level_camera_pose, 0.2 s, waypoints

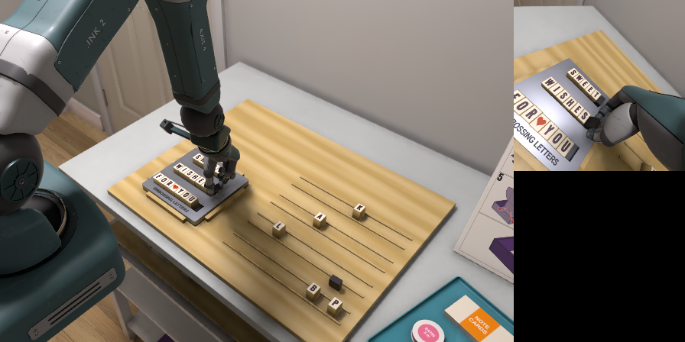R -98 773 792, -23 95 -21, 57 30 76, 9, tips 15 30 125, 16 64 125, 7 44 69. Base. Camera 1627, -1 68 74, 100 1 0
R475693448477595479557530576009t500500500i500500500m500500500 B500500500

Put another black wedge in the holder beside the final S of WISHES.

R476694449477595479557530576000t500505499i500496499
